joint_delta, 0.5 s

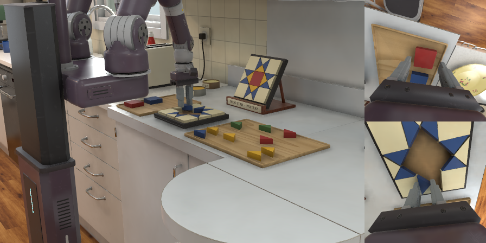R joints -34 43 29 75 0 32 -54, 426 63 49, -1 0 -100, -100 3 1, 27. L joints 24 26 35 109 2 9 -23, 343 311 58, 1 0 -100, -5 100 0, 70. Torso joints 841. Base. Camera -617 -1460 499, 54 80 -27, 82 -57 -4

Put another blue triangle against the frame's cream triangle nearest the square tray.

R497518495484499504504515 B500500500
